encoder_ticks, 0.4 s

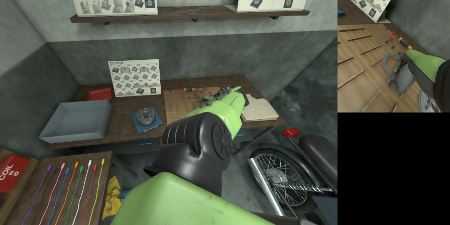R joints -49 62 30 39 98, 57 -737 46, 5 11 -99, 76 -65 -3, 2, tips 18 34 106, 19 58 109, 6 44 64, -10 42 57. Torso joints 842. Base. Head -66 52. Camera 80 -69 740, 25 -56 -79, -91 -41 0
1492,2759,2395,2497,3167,2,18,34,106,19,58,109,6,44,64,-10,42,57,842,0,0,2048,1297,2641

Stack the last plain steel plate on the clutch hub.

1458,2825,2493,2526,3081,0,18,37,104,20,54,106,6,44,64,-10,41,58,842,0,0,2048,1297,2641
